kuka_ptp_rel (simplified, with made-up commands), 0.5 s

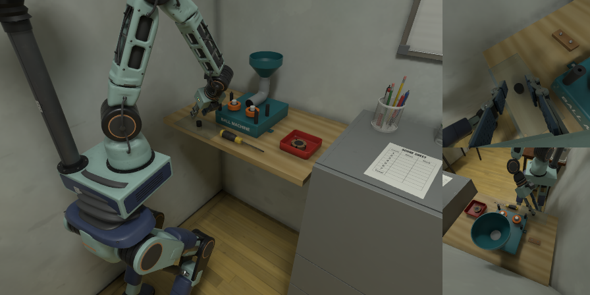R joints 39 18 12 133 58 46 42, 419 3 870, 31 58 -75, 88 -47 0, 42. Torso joints 261. Base. Camera -446 -622 1425, 70 43 -57, 50 -86 -2

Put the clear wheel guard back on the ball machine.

PTP_REL {A1 -0.46, A2 5.57, A3 0.76, A4 -0.03, A5 3.30, A6 -3.96, A7 -4.65}
